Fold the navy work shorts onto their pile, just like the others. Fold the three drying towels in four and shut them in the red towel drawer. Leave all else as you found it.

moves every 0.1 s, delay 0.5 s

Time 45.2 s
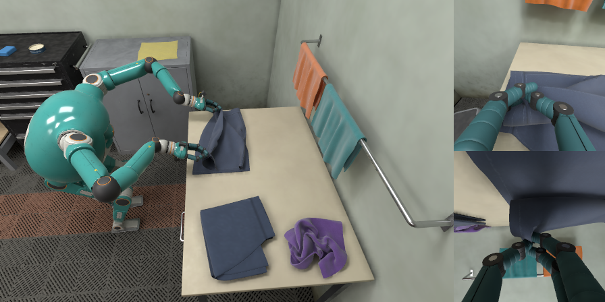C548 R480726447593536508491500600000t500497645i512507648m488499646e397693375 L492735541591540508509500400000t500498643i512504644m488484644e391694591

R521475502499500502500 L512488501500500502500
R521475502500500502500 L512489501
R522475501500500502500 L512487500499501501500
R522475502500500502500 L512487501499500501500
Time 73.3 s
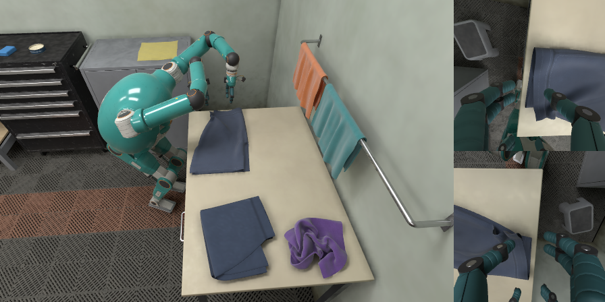C548 R473731556519598492485510598046t500468645i512531647m488531647e467678486 L508731561494599489515490402046t500532646i512469647m488470647e478675634

B502501499
hold
hold
hold
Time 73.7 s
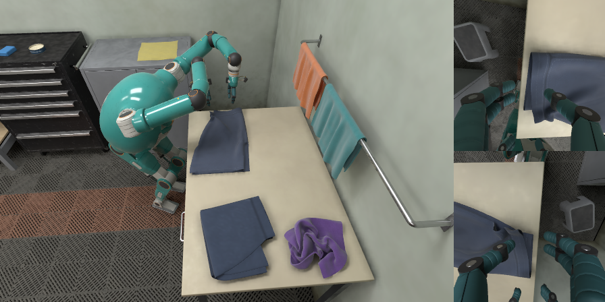C548 R476731555518598492486510599046t500468645i512531647m488531647e469678486 L511731560494599489514490402046t500532646i512469647m488470647e481675634

hold
hold
hold
hold
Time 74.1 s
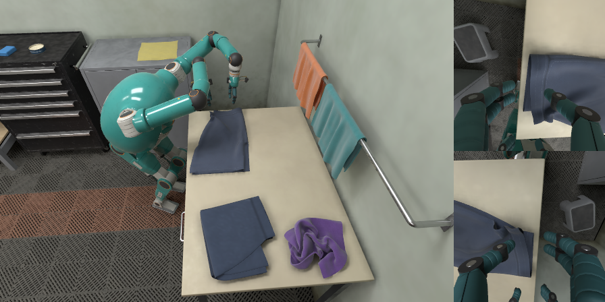C548 R477731555518598492487510599046t500468645i512531647m488531647e469678485 L511731560494599489514490401046t500532646i512469647m488470647e482675634

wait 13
R501500492501501498500t500498501i500502500m500502500 L502500499
R503501483502503496500t500497501i500503500m500503500 L505500499500501500500
R505502475502504495500t500497500 L508501497
R506503472503505493500 L509502497500502500500
R506504472503506493500 L510503497
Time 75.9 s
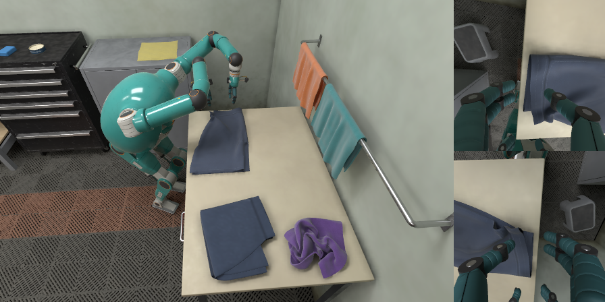C548 R477731555518598492487510599046t500468645i512531647m488531647e469678485 L511731560494599489514490401046t500532646i512469647m488470647e482675634

R505505475503506493500 L509504497500502500500
R504506480503506492500 L508504496
R502507484503505492500 L507504497500502500500
R501508489502505493500 L507505497
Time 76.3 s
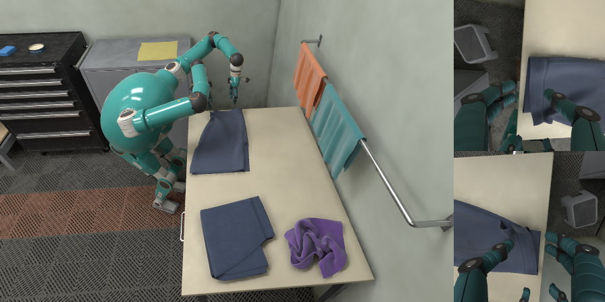C548 R478731548524597494491508599051t500466646i512533647m488533647e471678475 L514731559494599489513490401046t500532646i512469647m488470647e483675632

R501510494502505494500 L507506497500501499500
R500515498 L507507496
R500519499 L506508496
R500521500500500500500e502507500 L504509497
